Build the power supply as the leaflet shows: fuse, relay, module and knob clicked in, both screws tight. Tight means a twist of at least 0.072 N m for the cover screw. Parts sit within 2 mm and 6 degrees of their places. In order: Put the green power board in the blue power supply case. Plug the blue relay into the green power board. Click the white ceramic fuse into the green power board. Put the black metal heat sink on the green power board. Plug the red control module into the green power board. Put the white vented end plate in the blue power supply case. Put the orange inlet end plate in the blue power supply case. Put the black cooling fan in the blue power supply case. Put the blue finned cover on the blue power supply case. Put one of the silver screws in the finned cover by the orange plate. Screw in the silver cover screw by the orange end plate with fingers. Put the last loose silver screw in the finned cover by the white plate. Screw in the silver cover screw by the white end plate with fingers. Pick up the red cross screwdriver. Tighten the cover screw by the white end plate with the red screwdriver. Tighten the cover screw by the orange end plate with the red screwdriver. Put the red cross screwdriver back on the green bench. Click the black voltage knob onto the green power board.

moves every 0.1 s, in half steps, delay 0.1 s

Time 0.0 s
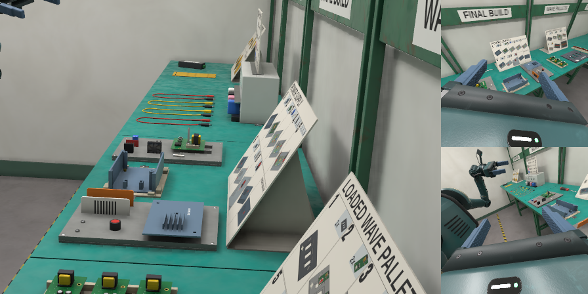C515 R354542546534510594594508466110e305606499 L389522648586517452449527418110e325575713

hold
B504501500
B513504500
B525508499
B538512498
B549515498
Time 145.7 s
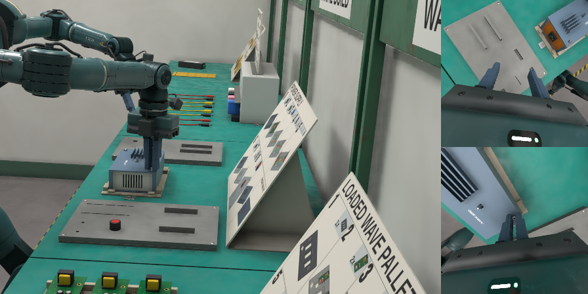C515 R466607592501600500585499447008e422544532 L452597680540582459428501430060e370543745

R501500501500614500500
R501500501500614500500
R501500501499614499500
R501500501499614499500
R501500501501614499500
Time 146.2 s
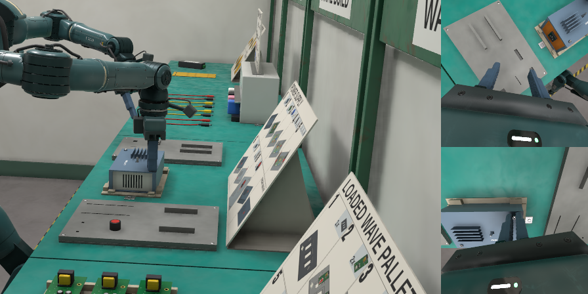C515 R466607592501600499499499400008e422544532 L452597680540582459428501431060e370543745

R501500501501614499500
R501500501500614500500e500492500
R501500501500616500500 Le500498500
R503500500500616500500
R503500500500614500500
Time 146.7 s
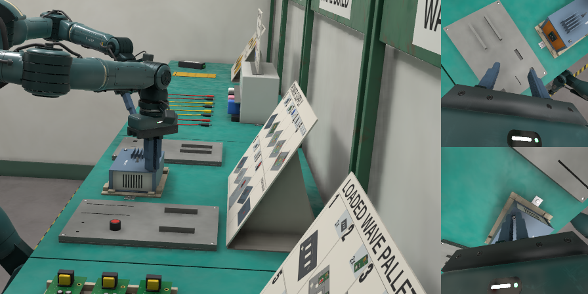C515 R466607592501600500414501450008e422543532 L452596680540582459428501430060e370542746

R503500500500614500500
R503500500499606499500
R503500500500568497500
R503500500501528499500
hold
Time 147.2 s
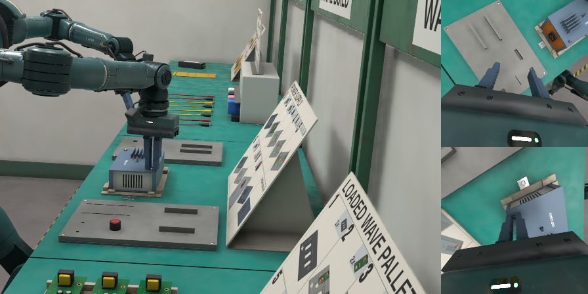C515 R466607592501600500404501528008e422543532 L452597680540582459428501430060e370542745

hold
R503500500500500500515
R503500500499498499505
hold
hold
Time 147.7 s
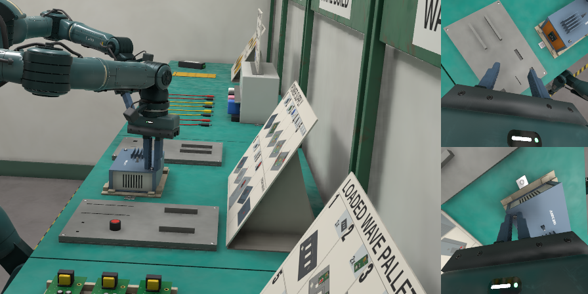C515 R466607592501600500404501529015e422543532 L452597680540582459428501430060e370542745

R497500500500492500500
R499500499500454500500
R500500500500414500500
R500500500500390500500
R500500500500386500500
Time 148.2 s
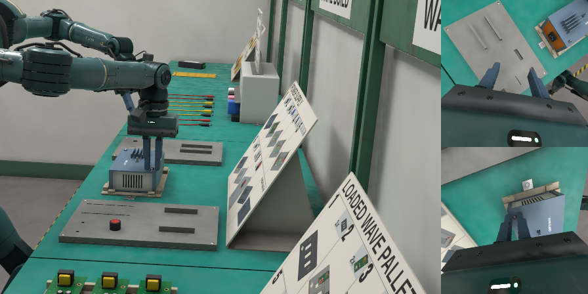C515 R466607592502600500400502498013e422543532 L452597680540582459428501430060e370542745

R500500500500386500500
R500500500500386500500
R500500500499386501500
R500500500499386501500
R500500500500386500500
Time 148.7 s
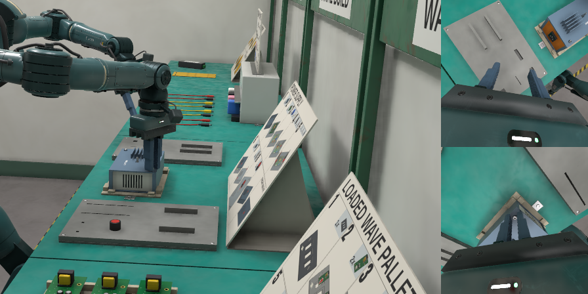C515 R466607592501600500450500413013e422543532 L452597680540582459428501430060e370542745

R500500500500384500500
R500500500500384500500
R500500500500386500500
R500500500500386500500
R500500500500386500500
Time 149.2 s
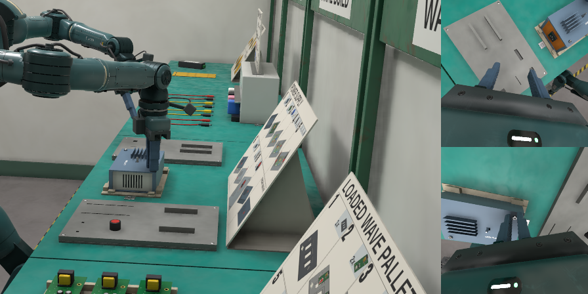C515 R466607592501600500549499413013e422544532 L452597680540582459428501430060e370542745

R500500500500386500500
R500500500500386500500
R500500500500384500500
R500500500500384500500
R500500500500386500500
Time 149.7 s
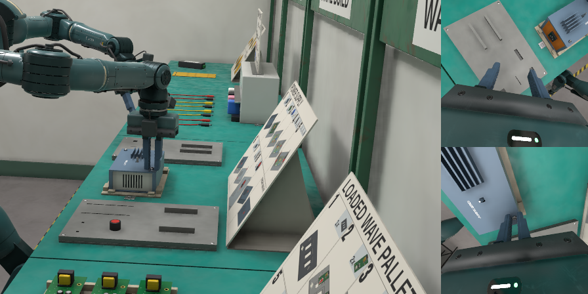C515 R466607592502600500600498497013e422544532 L452597680540582459428501430060e370542745

R500500500500386500500
R500500500499386501500
R500500500499386501500
R500500500500386500500e501492501
R500500500500386500500
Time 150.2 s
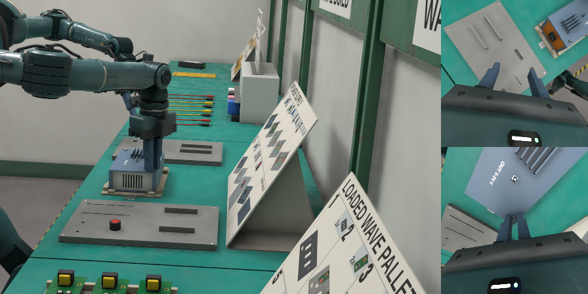C515 R466607592501600499554500584013e422544532 L452597680540582459428501430060e370542745

R501500499500384500500
R500500500500384500500
R500500500500386500500
R500500500500394500500
R500500500499432501500
